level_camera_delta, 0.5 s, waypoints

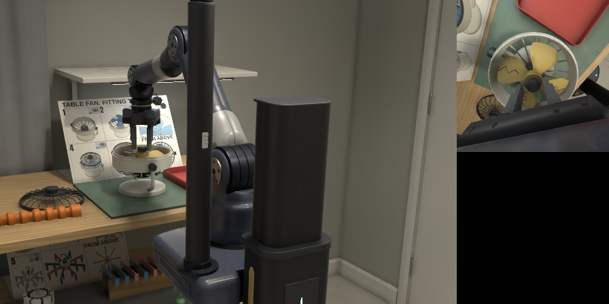R -266 417 1766, 0 100 -1, 98 0 -21, 40. Base. Camera 1416, 1 24 97, 100 -3 0

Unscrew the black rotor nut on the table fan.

R500501500500626499500 B500500500
